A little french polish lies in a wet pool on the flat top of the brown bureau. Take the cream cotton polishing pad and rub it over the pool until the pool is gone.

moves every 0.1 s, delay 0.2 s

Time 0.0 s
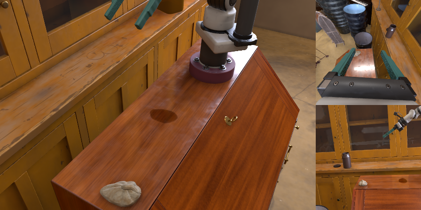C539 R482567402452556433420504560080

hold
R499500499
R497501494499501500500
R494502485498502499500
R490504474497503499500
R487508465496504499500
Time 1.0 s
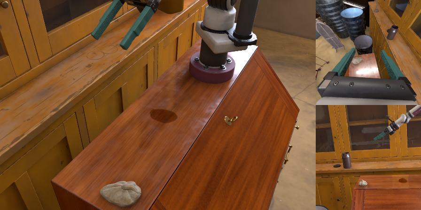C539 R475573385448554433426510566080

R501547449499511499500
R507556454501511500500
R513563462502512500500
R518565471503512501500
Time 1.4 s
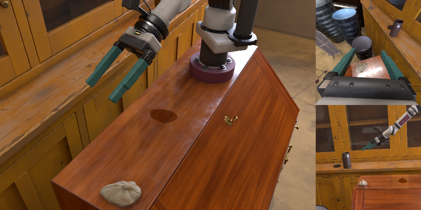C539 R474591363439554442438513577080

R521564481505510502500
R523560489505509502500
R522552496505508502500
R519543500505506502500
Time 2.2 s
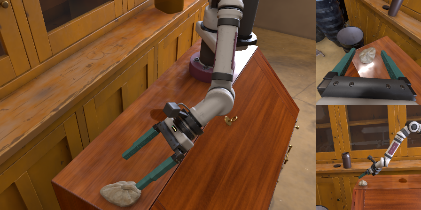C539 R488634353424556466459500591080

hold
hold
R496507499
R492514497
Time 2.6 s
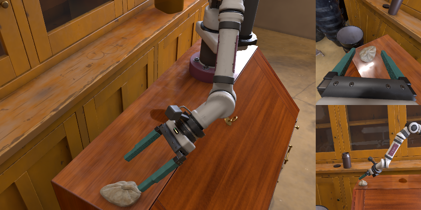C539 R489635353425556465459500591080

R489521495
R488524494
R489523495500500500500
R491519496
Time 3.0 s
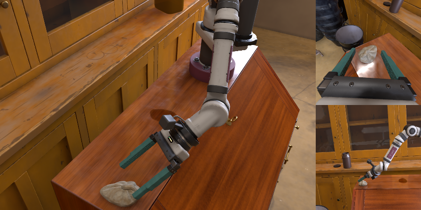C539 R485642351424556466459500591080

R494513497
R497508498
hold
R499501500
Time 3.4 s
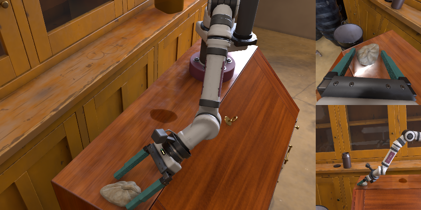C539 R482649350424556466459500591080

hold
R500500500500500500460
R500500500500500500460
R500500500500500500460
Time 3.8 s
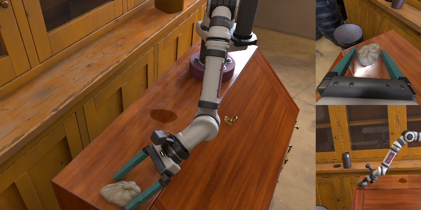C539 R482650349424556466459500591080

R500500500500500500462
hold
hold
R500499500500500500496
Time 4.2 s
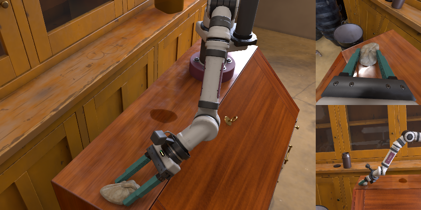C539 R482650349424556466459500591043

hold
R500500500
hold
hold
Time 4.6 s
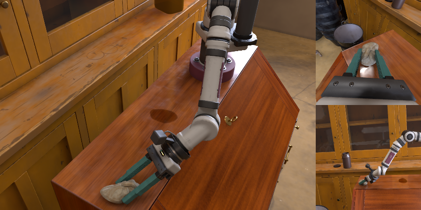C539 R482649349424556466459500591039

hold
R500494501500499499500
R501489501501498498500
R502487501503495495500
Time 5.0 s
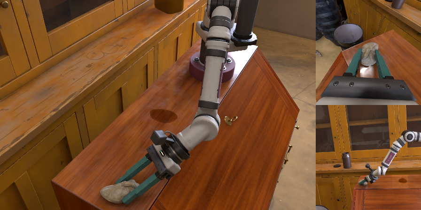C539 R482649349425556466459500591039

R503488502505491492500
R505487505506488490500
R506487508507486489500
R507487512507485489500
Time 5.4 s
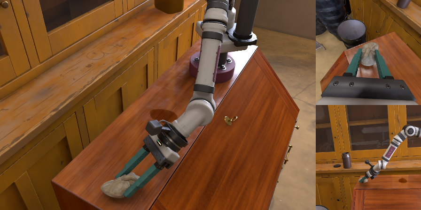C539 R483644350433564462450500587039

R508488515507484490500
R509489518507483491500
R509491522508483493500
R510493525506484495500
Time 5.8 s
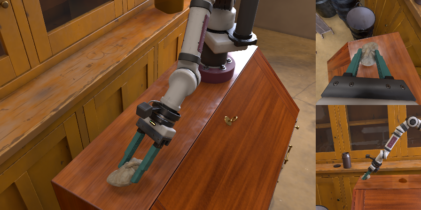C539 R486638356453576456432500573039

R511496527505484496500
R512498531504482497500
R512499535503481498500
R514502538501482499500
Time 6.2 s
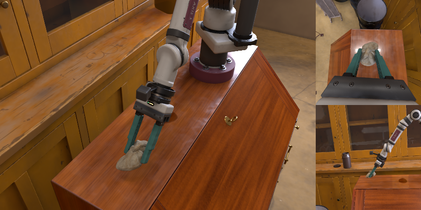C539 R490635366469583452416500554039

R515505539499482500500
R515506540497483502500
R515507542495483502500
R516509544494482501500
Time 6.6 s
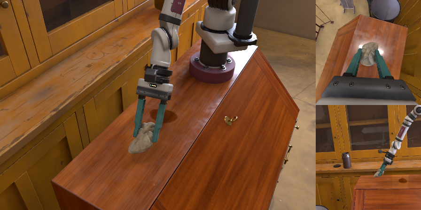C539 R495635381484582446404500530039

R516511545493482500500
R517512544491483500500
R517513543490484500500
R516513541489485499500
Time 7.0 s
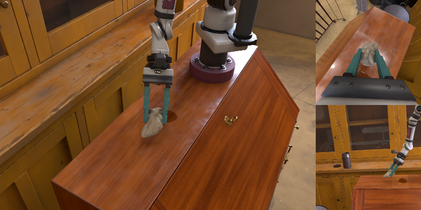C539 R502638400497576435400500505039

R514512536489486498500
R513510531490488498500
R511509524493491498500
R508507516495494498500
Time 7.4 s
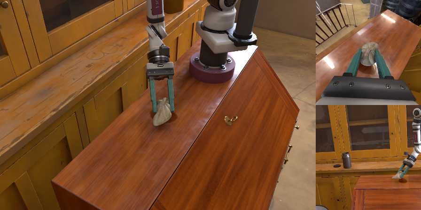C539 R507642416512564424401499484039

R504504508
hold
hold
hold
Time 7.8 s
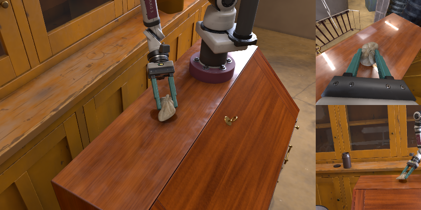C539 R510644422518558421403500477039

R500507500
R499513501
R497514504
R495510508
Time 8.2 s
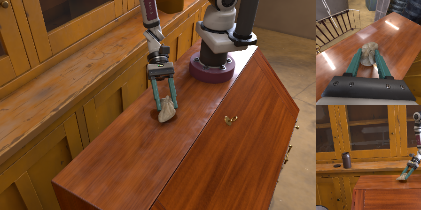C539 R510646422519558421403500477039

R490506508
R487502504
R486500499
R488500494
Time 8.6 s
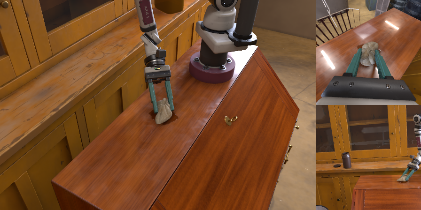C539 R507650424519558421403500477039

R493500490
R499500487
R507500486
R514500488
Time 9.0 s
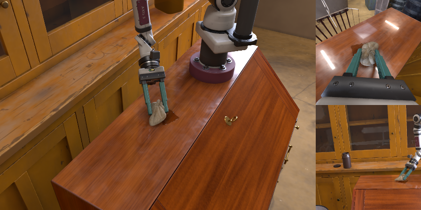C539 R503650421519559421403500477039

R519500493
R522500499
R520500507
R514500514
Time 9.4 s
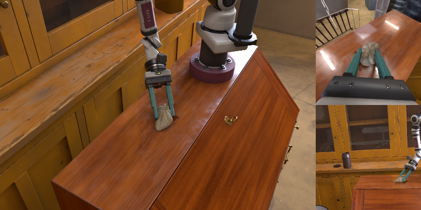C539 R509650417518559421403500477039

R504501520
R494501522
R484500519
R476500513
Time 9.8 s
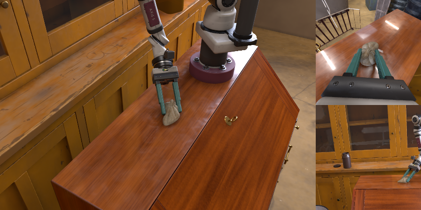C539 R513650424518558421403500477039

R472501505
R472501498
R478500488
R485500480
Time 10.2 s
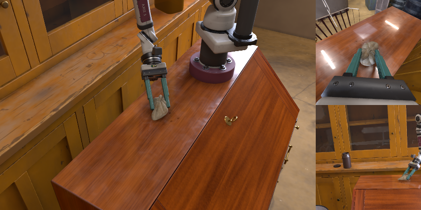C539 R503650428519558421403500477039

R497500476
R508500475
R517500479
R523500485
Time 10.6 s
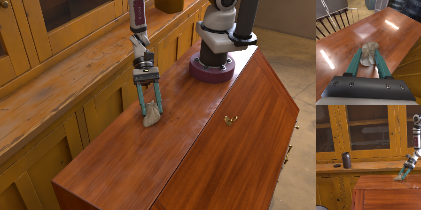C539 R499650420519559421403500477039

R527500492
R528500499
R526500508
R522500516
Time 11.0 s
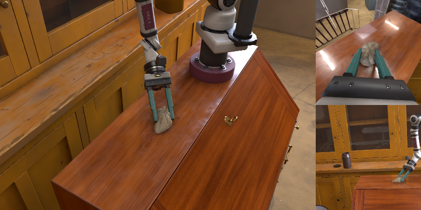C539 R509650414518559421403500477039

R512500522
R500500525
R488500523
R480501519
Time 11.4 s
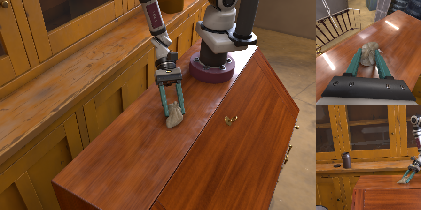C539 R516650422518558421403500477039

R475501514
R472501508
R472500498
R475500490
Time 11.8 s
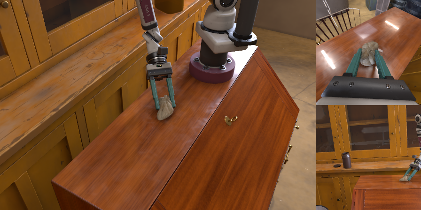C539 R507650429519558421403500477039

R482500481
R490499476
R495494477502502501500
R496489479504504501500
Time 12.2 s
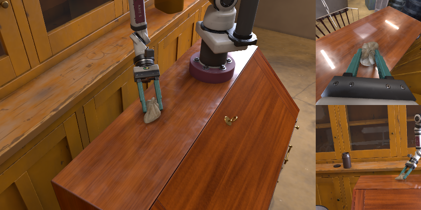C539 R498650423519559421403501477039

R495487478507508501500
R493487476510512502500
R493486472511514502500
R493485469510515501500
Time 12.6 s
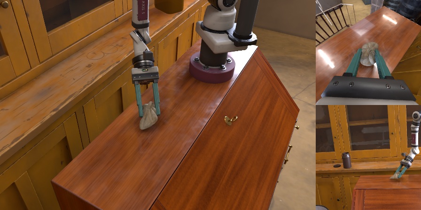C539 R496646414512565425401501485039

R492485465509516500500
R492486461509516500500
R492486459508517499500
R492487457506517499500
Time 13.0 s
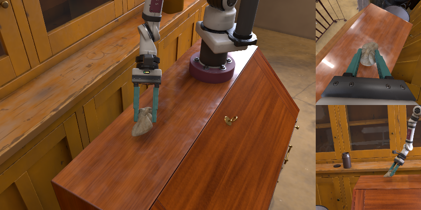C539 R493640400496576436400500507039

R491489456504517499500
R491492456503518499500
R491494457501518500500
R491496459500518500500
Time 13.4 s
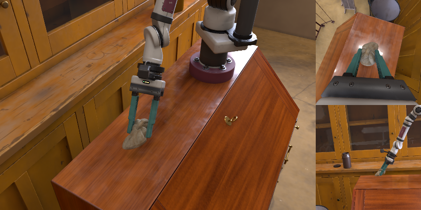C539 R490635381482582446405500532039

R491498463498517501500
R491499467497516502500
R490502471496516504500
R490505472494517506500
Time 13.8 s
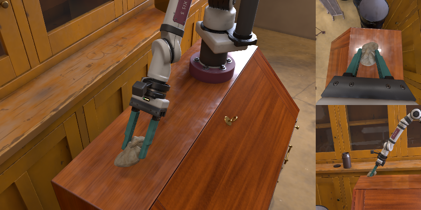C539 R488634365469582453417501555039

R492509475493517507500
R493510480493516507500
R494510485494513507500
R495509490495510507500
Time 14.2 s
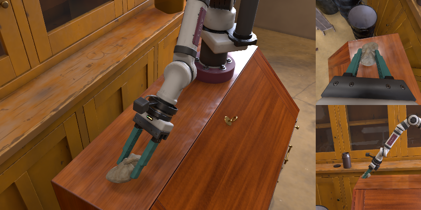C539 R485637355452576456433500574039

R497507495497506504500
hold
hold
hold
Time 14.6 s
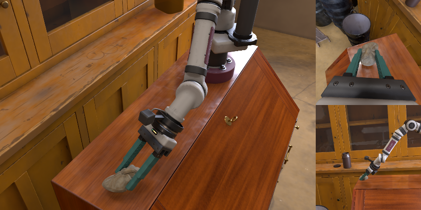C539 R483640351441570459443500582039

hold
R498503499499503502500
R497507497497506505500
R497511496496509508500
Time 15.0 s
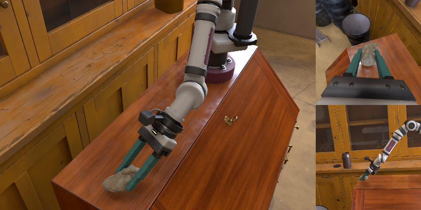C539 R483640351441569459443500582039

R498514496495511509500
R498514498495510508500
R499512499497506506500
R499510500499503504500
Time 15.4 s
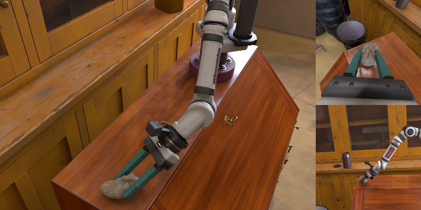C539 R482646350428560464455500589039

R500507500
R500504500
hold
hold
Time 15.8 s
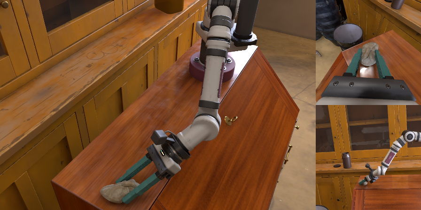C539 R482649349424556466459500591039

hold
R500500500500500500540
R500500500500500500540
R500500500500500500540
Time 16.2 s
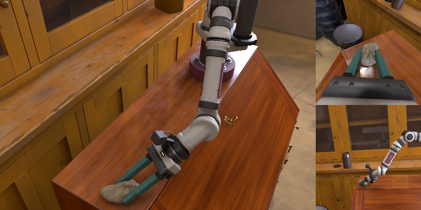C539 R482649350424556466459500591039

R500499500500500500529
hold
R500500500
R501496500
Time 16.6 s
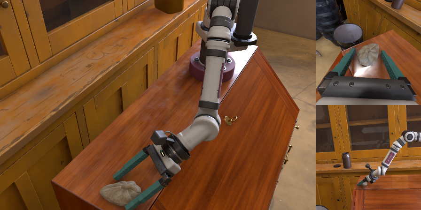C539 R482649350424556466459500591080

R504489501
R508479504
R512468505
R514461506
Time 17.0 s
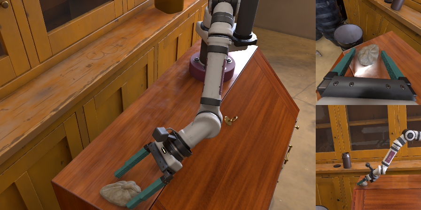C539 R483646350424556466459500591080

R515459507
R513463506
R511471505500500500500
R507482503
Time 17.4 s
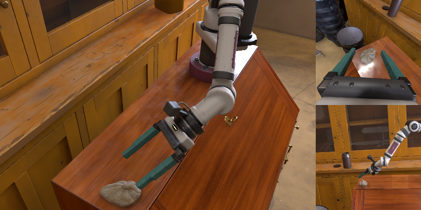C539 R489630353424556466459500591080

hold
hold
R500500500
hold
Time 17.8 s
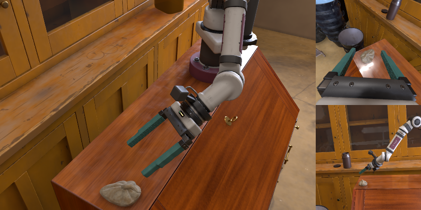C539 R491624354424556465458500591080

hold
hold
hold
hold
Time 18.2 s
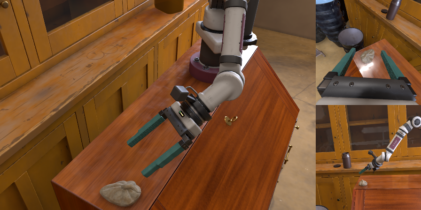C539 R491624354424556466459500591080

hold
hold
hold
hold
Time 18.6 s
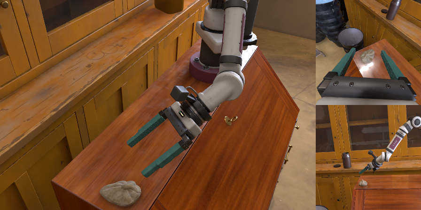C539 R491624354424556466459500591080

hold
hold
hold
hold
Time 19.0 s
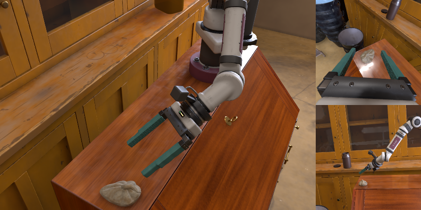C539 R491624354424556466459500591080

hold
hold
hold
hold
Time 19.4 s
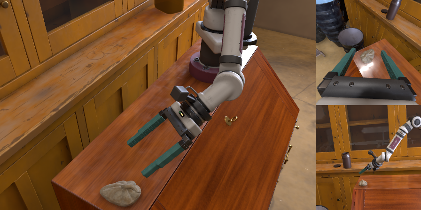C539 R491624354424556466459500591080

done
